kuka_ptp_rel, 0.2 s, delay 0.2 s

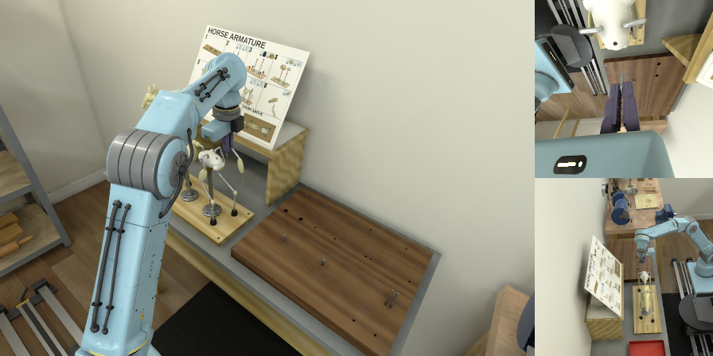R joints -23 28 1 63 -35 107 73, 566 219 269, 2 -1 -100, 99 12 1, 4. Torso joints 464. Base. Camera 65 -284 714, 64 46 -61, 62 -78 6

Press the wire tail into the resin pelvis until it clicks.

PTP_REL {A1 -0.80, A2 -0.05, A3 -0.01, A4 1.84, A5 1.51, A6 -3.00, A7 3.57}
GRIP(0.0)
